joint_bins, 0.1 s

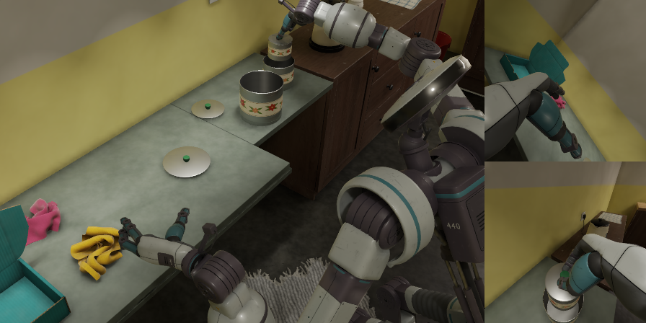R joints 132 37 -82 64 51 -73 97, 1073 -342 240, 43 24 -87, 53 -85 3, 5, tips 24 41 153, 25 77 155, 9 56 78. L joints 27 37 82 133 73 -84 80, 413 648 313, 88 -43 -20, -43 -90 6, 119, tips 21 13 152, 30 -130 154, 6 -130 154. Torso joints 280. Base. Camera -382 1009 1205, 60 -47 -64, -62 -79 0

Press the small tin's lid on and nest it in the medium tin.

128 128 128 128 128 128 128 0 129 128 128 128 129 128 128 128 128 128 128 128 128 128 128 128 255 128 128 128 128 128 128 128 128 128 128 128 128 128
